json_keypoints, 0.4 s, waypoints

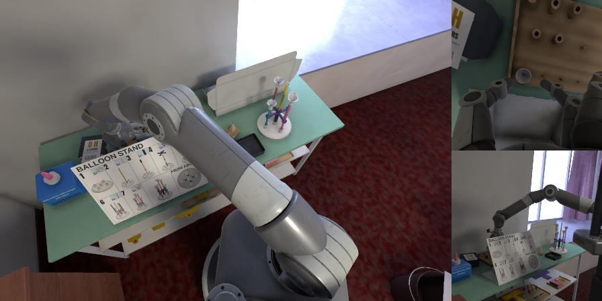R 441 644 104, 16 7 -99, 65 -75 5, 55, tips 0 -40 176, 30 124 158, 0 38 178, -30 124 157. Camera 5 166 937, 48 6 -87, 12 -99 0
{"arm": {"points": [422.1, 635.2, 222.1, 416.3, 672.3, 102.1, 465.4, 615.8, 105.7], "thumb": [0.0, -40.3, 175.8], "index": [30.3, 123.8, 157.8], "middle": [0.0, 38.0, 178.3], "ring": [-30.3, 124.2, 157.1]}}

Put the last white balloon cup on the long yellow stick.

{"arm": {"points": [421.1, 640.1, 171.8, 415.6, 678.1, 52.1, 464.8, 621.6, 55.3], "thumb": [0.0, -40.4, 175.8], "index": [30.3, 124.4, 157.6], "middle": [0.0, 38.1, 178.4], "ring": [-30.3, 124.5, 156.8]}}
